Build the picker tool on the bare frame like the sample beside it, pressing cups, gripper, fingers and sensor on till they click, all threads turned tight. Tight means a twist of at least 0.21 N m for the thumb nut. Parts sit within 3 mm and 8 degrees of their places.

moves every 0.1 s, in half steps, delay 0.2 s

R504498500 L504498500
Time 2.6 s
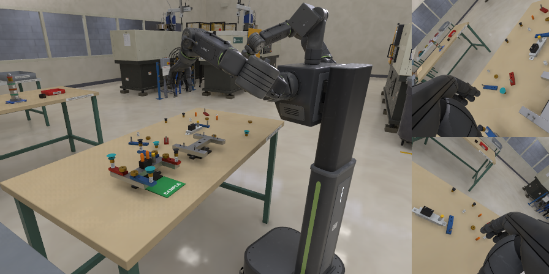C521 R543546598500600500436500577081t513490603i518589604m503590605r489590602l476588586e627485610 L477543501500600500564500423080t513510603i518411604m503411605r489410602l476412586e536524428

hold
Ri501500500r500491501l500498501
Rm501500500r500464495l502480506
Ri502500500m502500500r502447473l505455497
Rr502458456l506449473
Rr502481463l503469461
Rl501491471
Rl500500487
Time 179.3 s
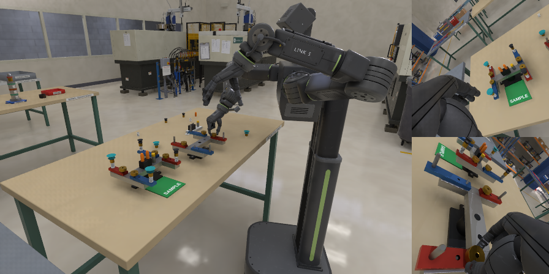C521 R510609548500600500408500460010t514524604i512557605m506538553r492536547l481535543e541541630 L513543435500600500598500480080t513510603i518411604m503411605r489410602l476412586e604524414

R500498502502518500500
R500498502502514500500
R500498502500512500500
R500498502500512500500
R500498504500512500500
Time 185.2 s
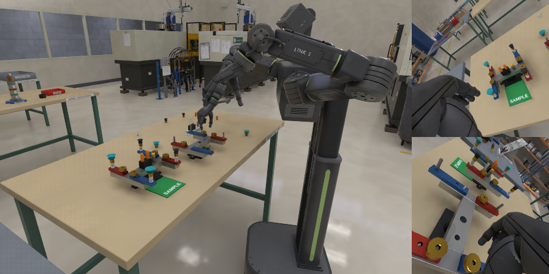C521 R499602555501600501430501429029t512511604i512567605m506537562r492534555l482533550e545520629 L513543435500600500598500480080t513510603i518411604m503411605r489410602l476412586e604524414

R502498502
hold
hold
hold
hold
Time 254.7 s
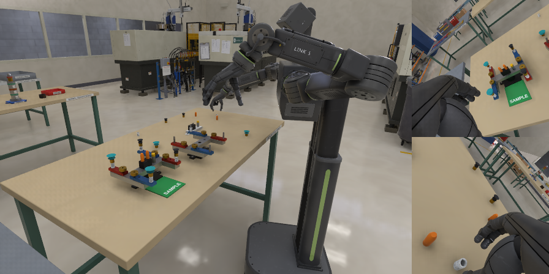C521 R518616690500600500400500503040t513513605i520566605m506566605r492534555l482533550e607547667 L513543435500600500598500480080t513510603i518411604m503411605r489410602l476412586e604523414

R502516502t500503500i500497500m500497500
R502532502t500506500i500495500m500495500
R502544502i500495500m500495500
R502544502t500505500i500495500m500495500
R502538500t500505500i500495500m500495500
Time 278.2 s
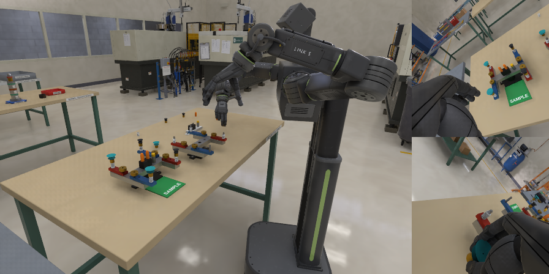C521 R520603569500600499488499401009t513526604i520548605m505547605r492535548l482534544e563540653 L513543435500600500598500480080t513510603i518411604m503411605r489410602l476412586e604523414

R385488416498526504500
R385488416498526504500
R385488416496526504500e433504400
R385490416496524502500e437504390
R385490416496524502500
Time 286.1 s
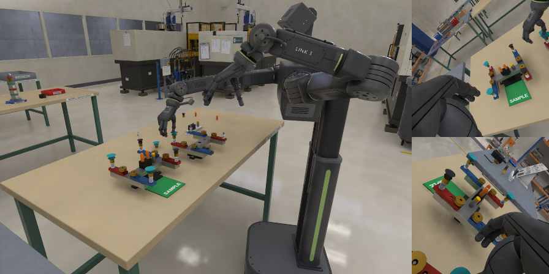C521 R458597520500600502448502415046t512510604i520569605m505568605r491534555l482533550e531547577 L514543435500600500598500480080t513510603i518411604m503411605r489410602l476412586e605523414

hold
R498532504t503501501
Rt504501501
R496532504
Rt505500502
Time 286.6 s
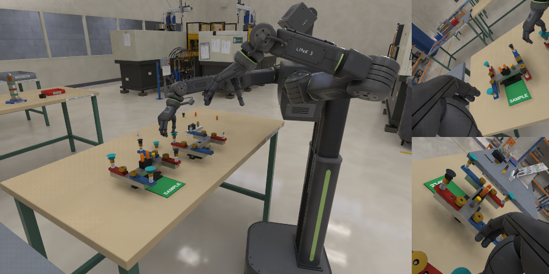C521 R458597520501600502448502415046t511510604i520569605m505568605r491534555l482533550e532547577 L514543435500600500598500480080t513510603i518411604m503411605r489410602l476412586e605523414

hold
Rt505499502
hold
Rt506499501
hold
R496500502498500500500t506495501i500503500m500503500
R496492502494500502500
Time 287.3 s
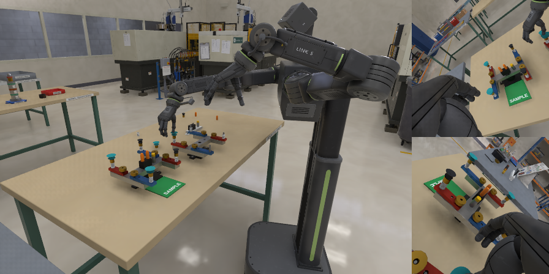C521 R458597520501600503448503415045t511511605i520569605m505568605r491534555l482533550e532547576 L514543435500600500598500480080t513510603i518411604m503411605r489410602l476412586e605523414

R496482504492502502500t506493500
R505466522492510504500t504495499
R515458548496522502500t498499499
R525476585498540502500t496501499
R528502615498554500500t496502500e509468646
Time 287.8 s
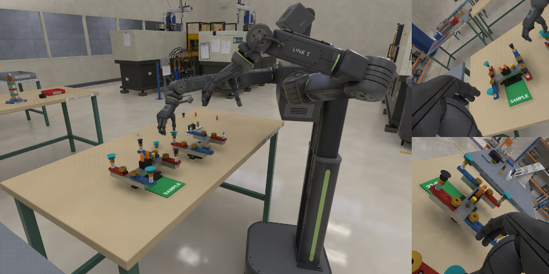C521 R457594522500600501445501416054t518505605i520571605m506571605r491534555l482533550e531546581 L513543435500600500598500480080t513510603i518411604m503411605r489410602l476412586e604523415

R532524633498564500500t497501500
R534532637496568500500
R536534635496568498500
R534536635498568498500
R534536637498568498500
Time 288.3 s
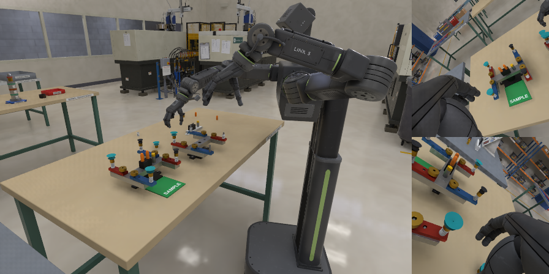C521 R463596546499600500416499445052t513507605i520571605m506571605r491534555l482533550e533538610 L513543435500600500598500480080t513510603i518411604m503411605r489410602l476412586e605523415

R532536639498568498500e538496579
R530536639498570498500
R530536639500570498500
R530536637500570498500
R530536637500568498500e540514555
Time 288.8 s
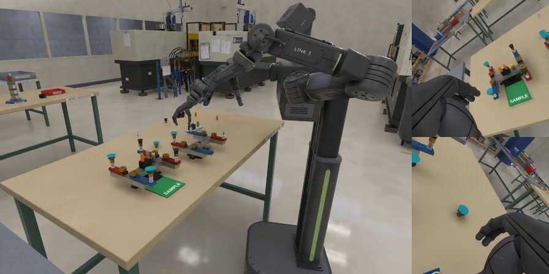C521 R469603574499600498400499491052t512507605i520571605m505571605r491534555l482533550e541536629 L513543435500600500598500480080t513510603i518411604m503411605r489410602l476412586e605523415

R530536639500568498500e538516549
R530536635500566498500e535518543
R526530615500558498500e529516533
R521524587500544498500e521514523
R514514554500526498500e512506512
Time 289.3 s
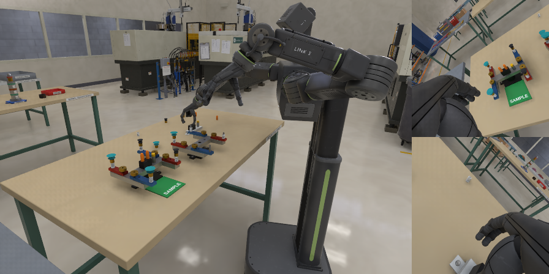C521 R475611603499600497408500539052t512507605i520571605m505571605r491534555l482533550e550540642 L513543435500600500598500480080t513510603i518411604m503411605r489410602l476412586e605523415

hold
R502500508502504500500
hold
hold
hold
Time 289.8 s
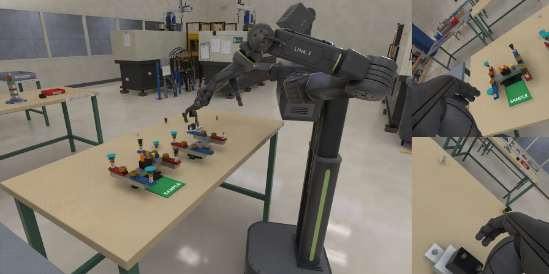C521 R477613612499600497415501553052t512507605i520571605m505571605r491534555l482533550e553541645 L513543435500600500598500480080t513510603i518411604m503411605r489410602l476412586e605523415

hold
hold
R502500502
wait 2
R506512502502500500500t500503500i500496500m500497500
R510524502504500500500t500505500i500494500m500495500
R510532502m500495500
R506532502t500504500i500495500m500495500
R504524502502500498500t500504500i500495500m500495500
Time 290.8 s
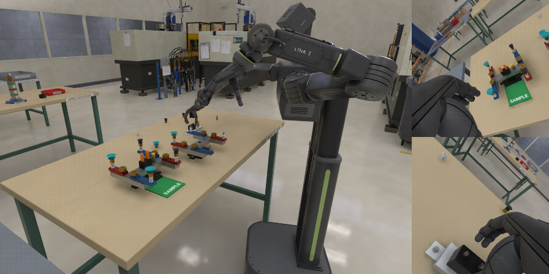C521 R477615612500600498415500553047t513509605i520568605m505569605r491534555l482533550e553542644 L513543435500600500598500480080t513510603i518411604m503411605r489410602l476412586e605523415

Rt500504500i500495500m500495500
Rt500504500i500495500m500495500
Rt500504500i500496500m500495500
Rt500504500i500496500m500495500
Rt500505500i500496500m500495500
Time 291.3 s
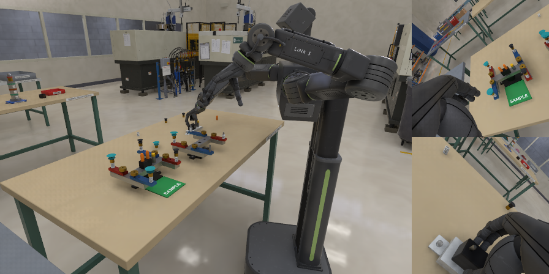C521 R478620612501600500415500553032t513516605i520560605m505560605r491534555l482533550e552544644 L513543435500600500598500480080t513510603i518411604m503411605r489410602l476412586e605523415

Rt500505500i500496500m500495500
Rt500505500i500496500m500499500
Rt500504499i499498500m500497499
Rt501513496i499494498m499493497r500500498l501500499
R504484502t502521493i498490497m499489495l501500498
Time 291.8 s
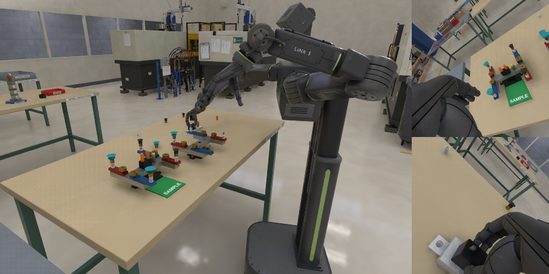C521 R478620612500600500415500553023t513520605i520556606m506556606r491534555l482533550e552544644 L513543435500600500598500480080t513510603i518411604m503411605r489410602l476412586e605523415

R504454502t502523492i499489496m499488495r500500497
R504420492t502523492i499488496m500487495l500500498e508460508
R507394476r500500498l500500498e504446502
R510394448r500500498e492440486
R515414417r500500498l501501498e475434465
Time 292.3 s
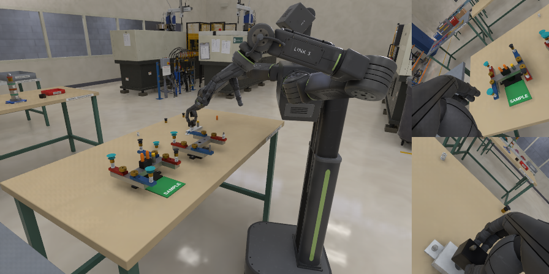C521 R478614612500600500415500553020t513522604i520555605m505555605r491534553l482533548e553541645 L513543435500600500598500480080t513510603i518411604m503411605r489410602l476412586e605523415

R521440391500500500500e458426437
R524460375r500500498l500500498e449426418
R524472371e449432406
R526478369e453436395
R526480369r500501498l500501499e458438387
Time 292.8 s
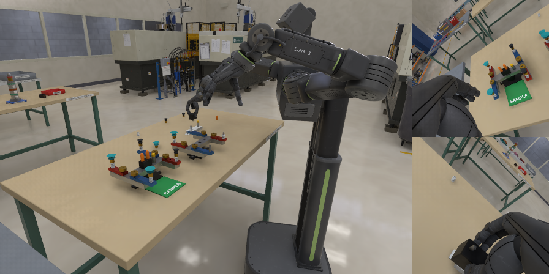C521 R481598594500600500415500553020t513522604i520555605m506555605r492534550l482534545e548527637 L513543435500600500598500480080t513510603i518411604m503411605r489410602l476412586e605523415

R526480369e464446383
R526478369e468464387
R526478369e476470385
R526480369e482474380
R526482369e483496390
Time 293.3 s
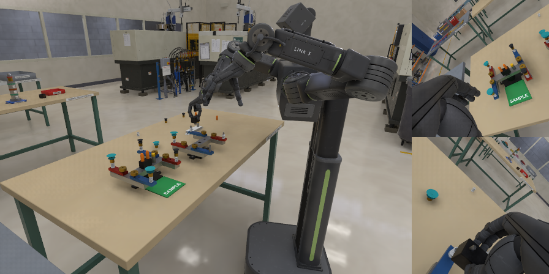C521 R486593564500600500415500553020t513522604i520555605m506555605r492534548l482535543e539515614 L513543435500600500598500480080t513510603i518411604m503411605r489410602l476412586e605523415

R524498377r500501500e475536411
R521530393e472568427
R516556423e474576443
R509568458e481570463
R505556484
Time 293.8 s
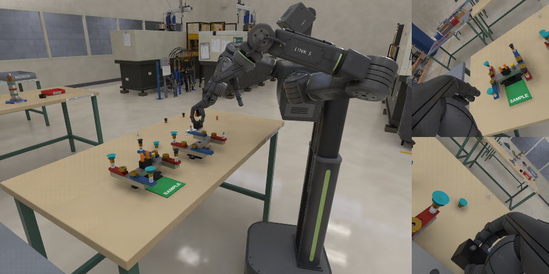C521 R490592540500600500415500553020t513522604i520555605m506555605r492535548l482535543e534517593 L513543435500600500598500480080t513510603i518411604m503411605r489410602l476412586e605523415

R504534498
hold
hold
hold
hold
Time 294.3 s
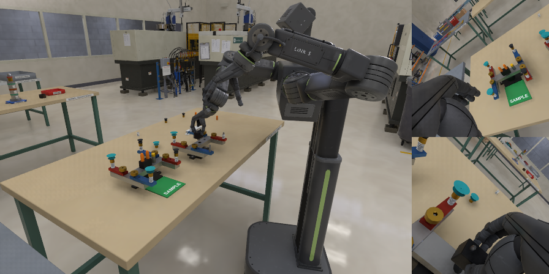C521 R491603534500600500415500553020t513522604i520555605m506555605r492535548l482535543e532527588 L513543435500600500598500480080t513510603i518411604m503411605r489410602l476412586e605523415

R504502502
R506506502500500498500
R508510502
R508512502
R506512502
R504512502
R502512502
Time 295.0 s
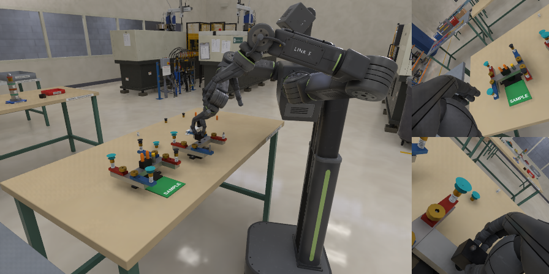C521 R491604534501600500415501553020t513522604i520555605m506555605r492535548l482535543e532528588 L513543435500600500598500480080t513510603i518411604m503411605r489410602l476412586e605523415

R502512502
R502512502e498516500
R502512502e498516502
hold
hold
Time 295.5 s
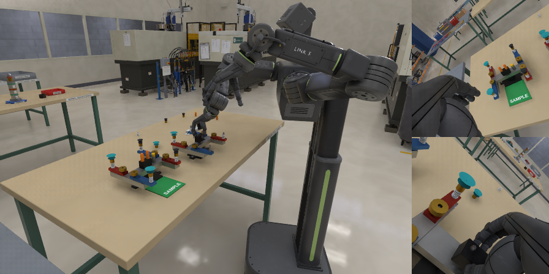C521 R492607534501600500415501553020t513522604i520555605m506555605r492535548l482535543e531530588 L513543435500600500598500480080t513510603i518411604m503411605r489410602l476412586e605523415

hold
hold
Rt501515496i498492498m499492497
Rt500504499i500498499m500498499
R504496500t500499500i500501500m500501500
R504494500t500499500i500502500m500501500
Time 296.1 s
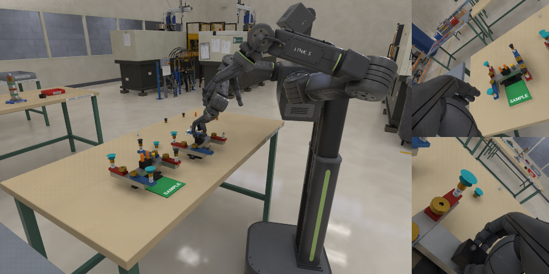C521 R492608534501600500415501553021t513522604i520555605m506555605r492535548l482535543e531531588 L513543435500600500598500480080t513510603i518411604m503411605r489410602l476412586e605523415

Rt500499500i500502500m500502500
R502490502t500498500i500502500m500502500
R504476502t500494500i500506500m500508500r500500501l500500501e504478498
R504458502t500490500i500510500m500511500r500500503l500499503e506464498
R504448500500500502500t500492500i500509500r500499503e508458498
